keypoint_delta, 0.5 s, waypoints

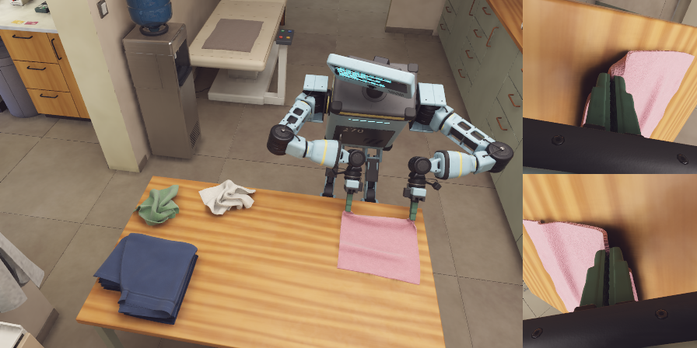R 350 1188 1031, -11 79 -61, 14 62 77, 2. L 599 1188 985, -10 78 -62, -13 -62 -77, 3. Base. Camera 2033, 0 69 72, 100 0 0

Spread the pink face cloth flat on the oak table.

R507515536500502504498497497 L506514535501504505500499498 B500500500
